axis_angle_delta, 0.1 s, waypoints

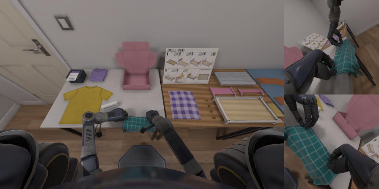R 341 -54 795, 0 0 -100, 94 35 0, 4, tips 16 37 124, 21 56 125, 4 56 125, -13 51 121, -28 53 109. L 350 125 800, 14 -39 -91, -31 85 -42, 7, tips 16 -35 124, 21 -57 125, 4 -57 125, -12 -58 122, -28 -60 110. Base. Head 0 56. Camera 101 0 1486, 56 0 -83, 0 -100 0

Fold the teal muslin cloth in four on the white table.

right position: 1.3 -0.3 -0.2; rotation: -0.12 -0.32 -0.94 1.4; gripper: 0.4; thumb: 0.0 0.1 -0.1; index: 0.0 -0.1 -0.1; middle: 0.0 0.1 0.0; ring: 0.0 0.0 0.0; little: 0.0 0.0 0.0
left position: 1.1 -0.2 0.0; rotation: 0.24 0.04 -0.97 0.9; gripper: 1.1; thumb: -0.3 0.3 0.1; index: 0.0 0.0 0.0; middle: 0.0 0.0 0.0; ring: 0.0 0.0 0.0; little: 0.0 0.0 0.0
base: 0.0 -0.1 0.0
head: -0.2 0.0
